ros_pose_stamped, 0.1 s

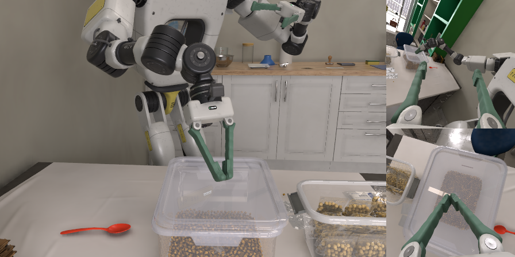R 764 -447 181, 48 -13 -87, -26 -97 0, 0. L 414 97 511, 12 -99 -7, -90 -14 42, 124. Camera 1242 -904 482, -75 59 -29, 62 78 -1
right_pose: {position: {x: 0.7640, y: -0.4472, z: 0.1805}, orientation: {x: 0.957, y: -0.127, z: 0.257, w: 0.033}}
right_gripper: {position: 0.0000}
left_pose: {position: {x: 0.4142, y: 0.0974, z: 0.5108}, orientation: {x: 0.637, y: -0.357, z: 0.402, w: 0.552}}
left_gripper: {position: 0.1240}

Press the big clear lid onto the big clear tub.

right_pose: {position: {x: 0.7658, y: -0.4562, z: 0.1775}, orientation: {x: 0.957, y: -0.127, z: 0.258, w: 0.034}}
left_pose: {position: {x: 0.4152, y: 0.0967, z: 0.5110}, orientation: {x: 0.637, y: -0.357, z: 0.402, w: 0.552}}
